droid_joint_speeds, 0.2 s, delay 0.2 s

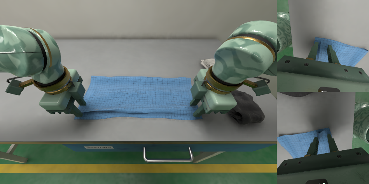R joints 113 51 -81 132 -127 117 132, 461 -186 171, 6 1 -100, -100 1 -6, 30. L joints 127 52 -98 132 128 -104 22, 463 190 169, 7 -1 -100, 100 -1 7, 30. Torso joints 99. Base. Head 0 50. Camera 267 0 485, 64 0 -77, 0 -100 0

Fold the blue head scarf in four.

[0.00, 0.00, 0.00, 0.01, 0.00, 0.00, 0.01, 0.73, 0.00, 0.01, 0.00, 0.03, -0.01, 0.01, 0.02, 0.73, 0.000, 0.000, 0.000, 0.00, 0.00, 0.00]
